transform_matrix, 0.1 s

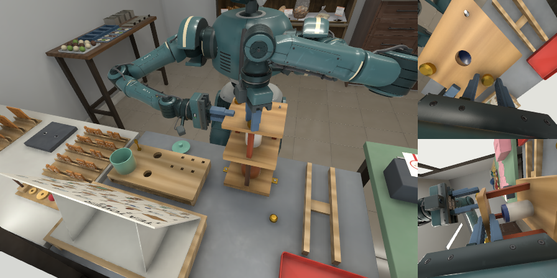R 354 13 1018, 1 100 0, 0 0 -100, 12. L 393 84 1041, 0 0 -100, 87 49 0, 35. Base. Camera 851 144 1418, -66 -28 -69, -32 94 -7
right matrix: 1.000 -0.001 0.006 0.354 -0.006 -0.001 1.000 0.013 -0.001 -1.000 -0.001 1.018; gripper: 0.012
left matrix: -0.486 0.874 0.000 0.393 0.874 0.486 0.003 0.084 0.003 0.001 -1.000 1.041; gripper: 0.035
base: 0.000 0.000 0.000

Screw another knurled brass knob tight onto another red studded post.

right matrix: 1.000 -0.003 0.006 0.354 -0.006 -0.004 1.000 0.013 -0.003 -1.000 -0.004 1.017; gripper: 0.000
left matrix: -0.582 0.813 -0.004 0.394 0.813 0.582 -0.005 0.084 -0.002 -0.006 -1.000 1.041; gripper: 0.040
